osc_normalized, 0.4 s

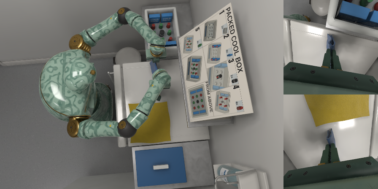R 580 -37 138, 0 -1 -100, -100 -4 0, 4. L 572 140 138, -1 0 -100, 100 4 -1, 4. Base. Camera 470 -306 1277, 1 21 -98, 100 -5 0

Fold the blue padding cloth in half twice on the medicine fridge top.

[0.000, 0.000, 0.000, 0.000, 0.000, 0.000, 0.95, 0.000, 0.000, 0.000, 0.000, 0.000, 0.000, 1.00, 0.000, 0.000, 0.000]
